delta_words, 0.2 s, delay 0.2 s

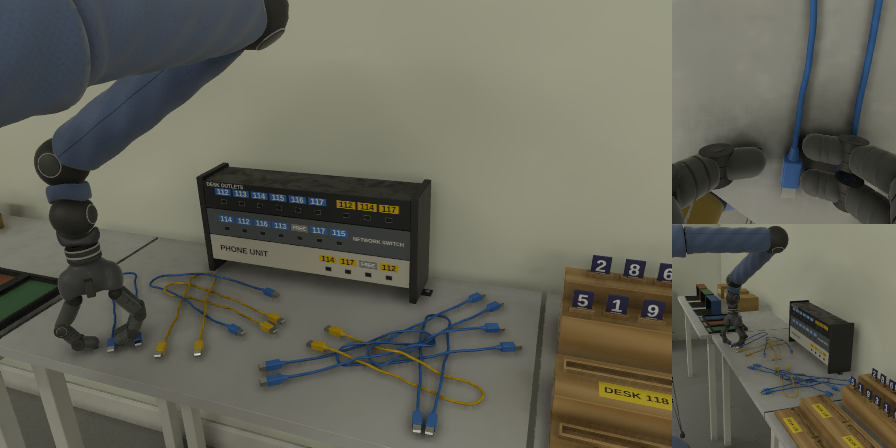R -465 620 905, 6 100 -5, 93 -4 36, 28, tips 0 -26 158, 15 24 160, -15 25 159. Base. Camera 624, -1 39 92, 100 4 0

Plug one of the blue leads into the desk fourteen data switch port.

R left 2 down 6 near 1 tipleft 1 close 1t500500500i500500500m500499502 B500500500
